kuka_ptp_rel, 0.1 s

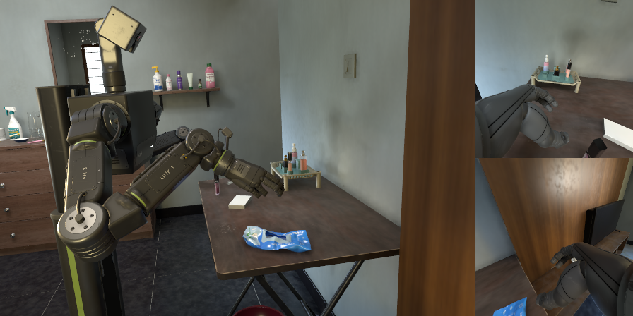R joints 11 53 -10 136 26 -78 102, 496 -252 982, 50 50 -71, 71 -71 0, 56, tips 13 5 104, 20 74 105, 5 73 105, -8 34 55, -18 33 50. L joints -44 25 59 121 87 -60 16, 294 458 893, 41 -60 -69, -83 -55 -1, 46, tips 12 -10 104, 20 -69 105, 5 -68 105, -9 -34 55, -18 -32 50. Torso joints 692. Base. Camera 472 -1096 1252, -6 97 -22, 100 4 -6

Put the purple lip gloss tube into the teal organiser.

L: PTP_REL {A1 0.09, A2 -1.45, A3 -1.86, A4 0.57, A5 -1.29, A6 0.79, A7 -0.80}
L: GRIP(45.9)
